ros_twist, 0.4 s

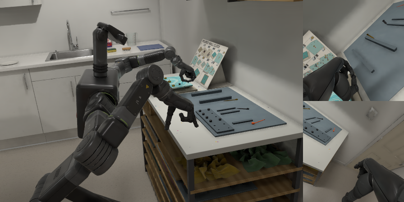R 339 -338 186, 0 1 -100, 100 0 0, 65, tips 15 -9 124, 15 99 126, 7 44 74, -10 40 66, -21 39 60. L 525 469 83, 0 -1 -100, -100 3 0, 2, tips 17 -34 106, 18 -58 107, 7 -44 63, -10 -42 56, -22 -41 51. Base. Camera 181 -1267 645, 5 93 -36, 99 -9 -7

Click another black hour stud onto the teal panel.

right_twist: {linear: {x: -0.001, y: 0.001, z: 0.001}, angular: {x: 0.00, y: 0.00, z: 0.00}}
right_gripper: {position: 0.065}
right_thumb: {thumb_x: 0.000, thumb_y: 0.000, thumb_z: 0.000}
right_index: {index_x: 0.000, index_y: 0.000, index_z: 0.000}
right_middle: {middle_x: 0.000, middle_y: 0.000, middle_z: 0.000}
right_ring: {ring_x: 0.000, ring_y: 0.000, ring_z: 0.000}
right_little: {little_x: 0.000, little_y: 0.000, little_z: 0.000}
left_twist: {linear: {x: -0.012, y: 0.233, z: -0.006}, angular: {x: 0.02, y: -0.01, z: 0.28}}
left_gripper: {position: 0.000}
left_thumb: {thumb_x: 0.000, thumb_y: 0.000, thumb_z: 0.000}
left_index: {index_x: 0.000, index_y: 0.000, index_z: 0.000}
left_middle: {middle_x: 0.000, middle_y: 0.000, middle_z: 0.000}
left_ring: {ring_x: 0.000, ring_y: 0.000, ring_z: 0.000}
left_little: {little_x: 0.000, little_y: 0.000, little_z: 0.000}
cmd_vel: {linear: {x: 0.000, y: 0.000}, angular: {z: 0.000}}
